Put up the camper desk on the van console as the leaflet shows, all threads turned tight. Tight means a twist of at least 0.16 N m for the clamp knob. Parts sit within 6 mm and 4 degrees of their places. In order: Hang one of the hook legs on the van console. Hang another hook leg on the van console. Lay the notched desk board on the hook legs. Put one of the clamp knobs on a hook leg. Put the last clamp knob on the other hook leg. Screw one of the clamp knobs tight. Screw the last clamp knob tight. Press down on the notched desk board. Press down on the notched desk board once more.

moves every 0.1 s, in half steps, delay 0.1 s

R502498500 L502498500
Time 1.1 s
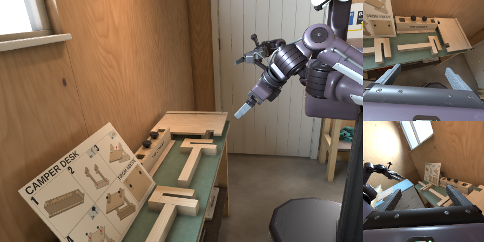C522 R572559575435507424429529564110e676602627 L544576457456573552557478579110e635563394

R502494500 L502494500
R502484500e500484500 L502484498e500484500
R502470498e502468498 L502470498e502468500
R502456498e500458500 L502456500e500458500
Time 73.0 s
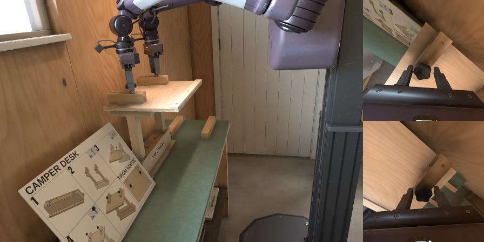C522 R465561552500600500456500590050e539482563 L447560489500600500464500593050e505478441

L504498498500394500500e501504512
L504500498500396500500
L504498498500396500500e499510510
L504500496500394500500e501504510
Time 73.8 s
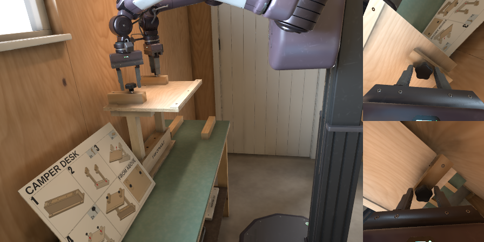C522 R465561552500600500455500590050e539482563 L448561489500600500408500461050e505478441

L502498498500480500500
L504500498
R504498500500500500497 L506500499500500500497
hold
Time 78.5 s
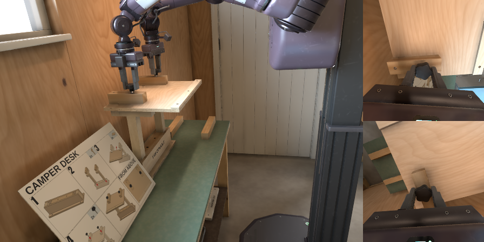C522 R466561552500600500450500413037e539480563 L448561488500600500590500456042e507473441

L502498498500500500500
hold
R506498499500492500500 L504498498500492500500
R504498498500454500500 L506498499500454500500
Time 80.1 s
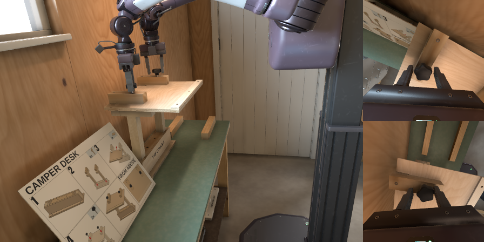C522 R465561552500600500599500512050e540475561 L448561489500600500481500598050e505478440

R504500498500392500500e495506492 L504498498500390502500e499506512
R504500498500390500500e495506492 L504500498500390500500e501506514
R504498498500390500500e495508492 L502500498500390500500e499508514
R504498498500390500500e495508494 L502498498500392500500e499510512
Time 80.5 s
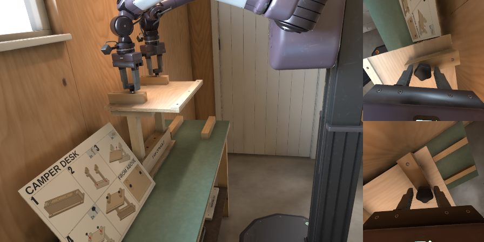C522 R465561552500600500557500582050e540474560 L448561489500600500414500552050e505478440

R504500500500390500500e495510494 L504498498500390500500e499508512
R504500500500392500500e495508494 L504500498500390500500e501506512
R504498498500392500500e495508494 L504500498500390500500e501506512
R504498498500390500500e495506492 L504498498500390500500e499508510
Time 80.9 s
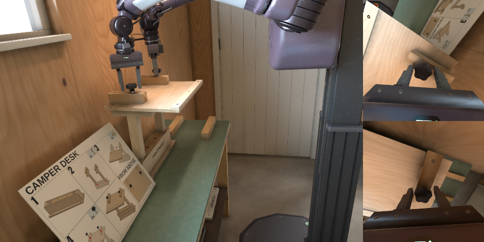C522 R465561552500600500478500598050e540474561 L448561489500600500404500471050e505478440

R504500500500390500500e495508492 L504498498500390500500e499508510
R504498500500390500500e493510491 L504500496500390500500e501506510
R504498498500398500500e493510491 L504500498500398500500
R504498500500438500500 L504498498500438500500
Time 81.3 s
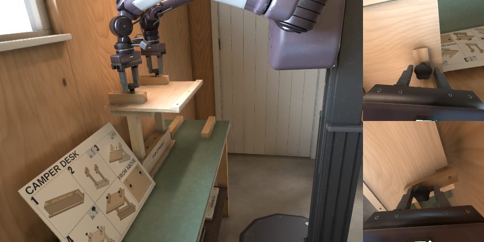C522 R465561552500600500413500549050e541474561 L448561489500600500458500409050e505478440

R504500500500478500500 L504500496500478500500
hold
R506498499500500500497 L504498498500502500497
hold
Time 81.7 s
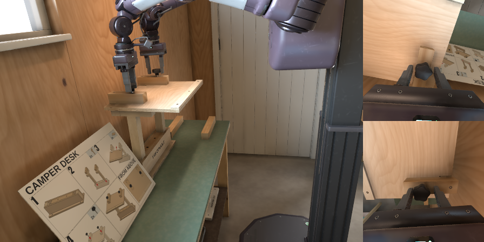C522 R465561552500600500402500522050e541474561 L448561489500600500485500401050e504480439

hold
hold
L504500498500500500497
R502500498500502500497
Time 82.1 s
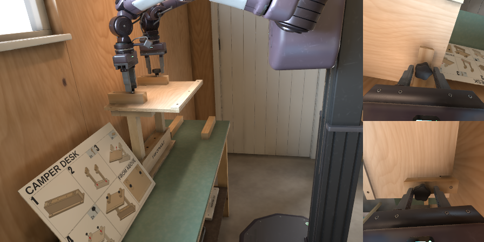C522 R465561552500600500402500522047e541474561 L448561489500600500484500401047e504480440

L506500499500500500497
R504500500500500500497
L504498498500500502497
R504498500500500500497
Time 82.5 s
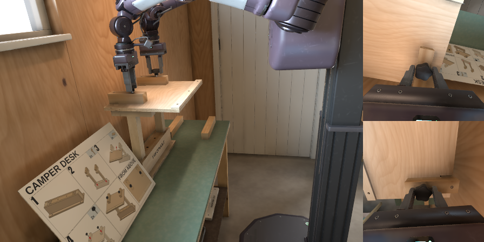C522 R465561552500600500403500523041e541474561 L448561489500600500484500401041e504480440

L504498498500500500497
R504498498500500500497
L502500498500500500497
R504498498500500500497
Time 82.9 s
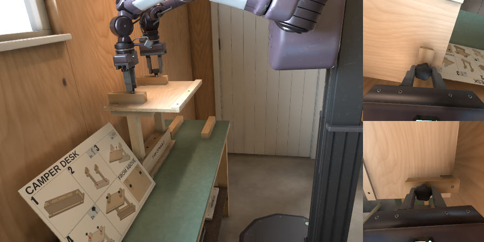C522 R465561552500600500403500523037e541474560 L448561489500600500484500401036e504480439

hold
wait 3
R506500499
hold
hold
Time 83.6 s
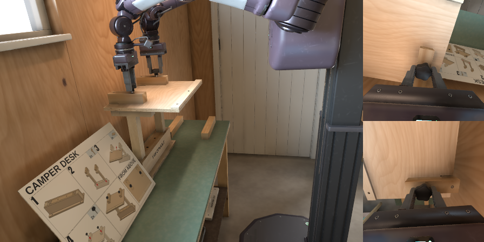C522 R465561552500600500403500523037e541474561 L448561489500600500484500401036e504480440

hold
R504500500500544500500 L504500498500546500500e505492514
R504500498500590500500 L504500498500592500500
R504500498500604500500 L504500500500608500500
